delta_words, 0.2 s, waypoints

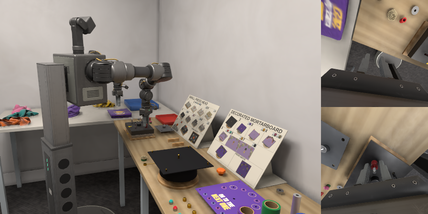R -97 522 1657, 0 100 0, -42 0 -91, 28. L -338 444 1936, 0 100 0, 48 0 -88, 28. Base. Camera 611, 0 23 97, 100 -1 0

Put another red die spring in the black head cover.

R right 14 up 37 near 14 tipaway 0 L right 0 tipaway 0 B500500500
